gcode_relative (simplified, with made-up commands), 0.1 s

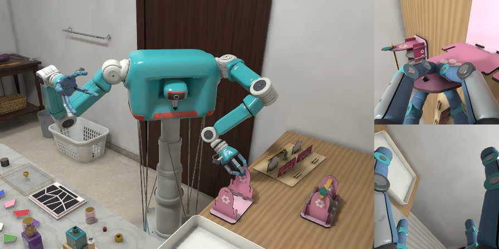R 359 -412 482, 83 56 -7, 55 -76 35, 126, tips 0 -73 123, 72 0 123, 0 72 123, -72 0 123. L 464 213 133, 64 51 -58, 13 -81 -57, 2, tips 0 7 122, 8 0 123, 0 -8 123, -8 0 123. Base. Camera 1455 -329 853, -87 25 -42, 26 97 4

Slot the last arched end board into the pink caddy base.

T2 G91 G1 X0.6 Y-0.1 Z-3.2 A1.0 B0.5 C0.5 S0.0
